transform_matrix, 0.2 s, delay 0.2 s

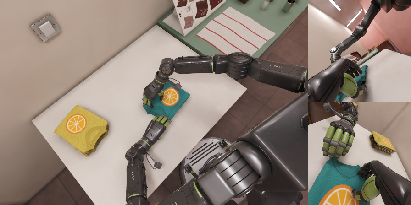R 477 192 28, -10 -7 -99, -2 100 -7, 46, tips 15 16 124, 21 77 125, 4 77 125, -12 78 121, -28 79 109. L 341 223 34, 23 -66 -71, -25 67 -70, 32, tips 15 -23 124, 21 -71 125, 4 -71 125, -12 -71 121, -28 -73 110. Base. Camera 109 400 942, 37 -20 -91, -55 -84 -4
right matrix: -0.995 -0.020 -0.098 0.477 -0.013 0.998 -0.069 0.192 0.100 -0.067 -0.993 0.028; gripper: 0.046; thumb: 0.015 0.016 0.124; index: 0.021 0.077 0.125; middle: 0.004 0.077 0.125; ring: -0.012 0.078 0.121; little: -0.028 0.079 0.109
left matrix: -0.941 -0.248 0.232 0.341 -0.339 0.670 -0.660 0.223 0.008 -0.700 -0.715 0.034; gripper: 0.032; thumb: 0.015 -0.023 0.124; index: 0.021 -0.071 0.125; middle: 0.004 -0.071 0.125; ring: -0.012 -0.071 0.121; little: -0.028 -0.073 0.110
base: 0.000 0.000 0.000

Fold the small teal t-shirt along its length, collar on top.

right matrix: -0.995 -0.019 -0.099 0.477 -0.013 0.998 -0.069 0.192 0.100 -0.068 -0.993 0.027; middle: 0.005 0.076 0.125
left matrix: -0.934 -0.274 0.228 0.339 -0.356 0.692 -0.628 0.251 0.014 -0.668 -0.744 0.037; gripper: 0.034
base: 0.000 0.000 -0.001
